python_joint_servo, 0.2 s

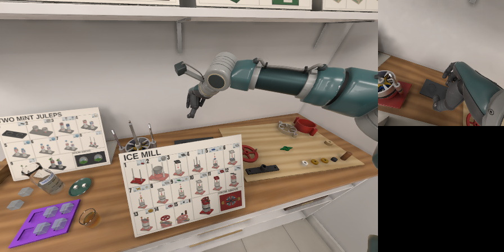R joints 119 34 -102 99 89 -56 68, 578 28 305, -3 32 -95, 99 16 2, 31, tips 16 13 115, 16 75 107, 6 44 74, -10 40 66, -21 40 59. Torso joints 635. Base. Head 3 37. Camera 141 2 570, 79 4 -61, 5 -100 0
arm.servo_j([2.075, 0.592, -1.785, 1.735, 1.553, -0.976, 1.179])
arm.gripper.move(0.031)
arm.move_thumb(0.016, 0.013, 0.115)
arm.move_index(0.016, 0.075, 0.107)
arm.move_middle(0.006, 0.044, 0.074)
arm.move_ring(-0.010, 0.040, 0.066)
arm.move_little(-0.021, 0.040, 0.059)
torso.move(0.635)
base.move(0.000, 0.000, 0.000)
head.move(0.049, 0.650)

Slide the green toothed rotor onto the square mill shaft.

arm.servo_j([2.054, 0.708, -1.826, 1.775, 1.500, -0.957, 1.177])
arm.gripper.move(0.025)
arm.move_thumb(0.016, 0.018, 0.110)
arm.move_index(0.017, 0.072, 0.107)
arm.move_middle(0.006, 0.044, 0.075)
base.move(0.000, 0.000, 0.001)
head.move(0.048, 0.650)
